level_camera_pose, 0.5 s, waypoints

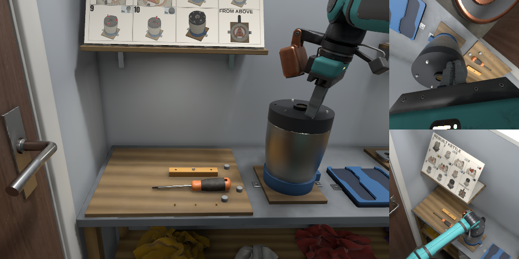R 271 208 591, -13 99 10, -62 0 -79, 7. Base. Camera 451, 1 41 91, 100 -3 0
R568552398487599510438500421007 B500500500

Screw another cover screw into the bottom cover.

R568552398503598517401500517000
